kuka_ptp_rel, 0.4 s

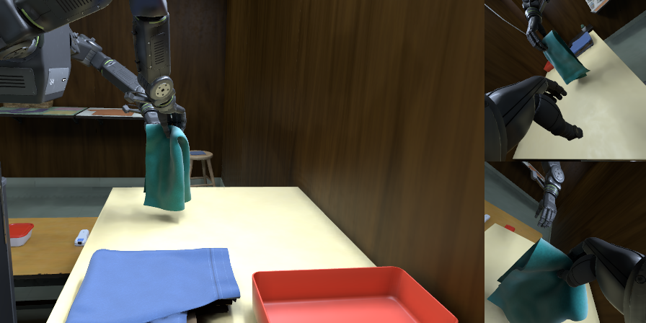R joints 120 17 -145 123 -28 -16 137, 410 29 253, 7 20 -98, 33 92 21, 5, tips 13 34 103, 17 52 106, 3 51 105, -11 46 103, -23 46 92. L joints 22 90 -56 116 133 -33 -84, 354 287 173, 7 -19 -98, -33 92 -21, 66, tips 12 0 104, 17 -79 105, 3 -79 105, -11 -79 103, -23 -79 90. Torso joints 820. Base. Camera 419 -1160 454, 17 96 -23, 99 -16 4

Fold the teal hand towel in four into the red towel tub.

R: PTP_REL {A1 4.07, A2 6.50, A3 -1.67, A4 6.16, A5 12.99, A6 -7.50, A7 -7.95}
R: GRIP(0.0)
R: SET_index({index_x 0.2, index_y -1.1, index_z -1.0})
L: PTP_REL {A1 -0.07, A2 -0.15, A3 -0.07, A4 -0.12, A5 -0.05, A6 0.07, A7 -0.10}
L: GRIP(65.6)
SET_torso({t1 1.3})
